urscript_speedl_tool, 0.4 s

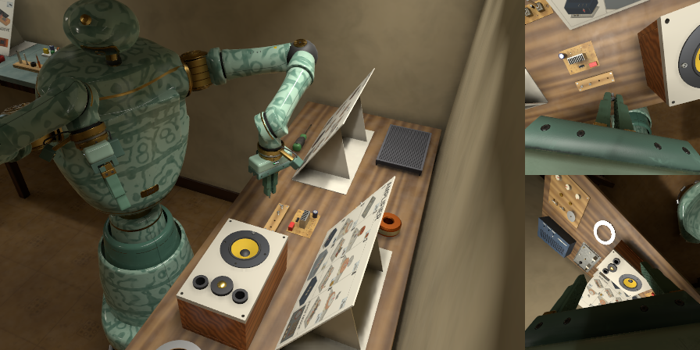R -289 598 684, 31 91 -28, -44 40 80, 96. L 24 792 938, 0 100 -1, -81 -1 -59, 8. Base. Camera 963, 0 62 78, 100 0 0

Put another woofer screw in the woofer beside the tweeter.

speedl(in_tool([0.104, 0.036, -0.036, 0.01, 0.05, 0.00]), a=5) # right
rq_move(32) # right
speedl(in_tool([0.094, 0.162, -0.105, 0.00, 0.00, -1.70]), a=5) # left
rq_move(254) # left
set_base([0.000, 0.000, 0.000])
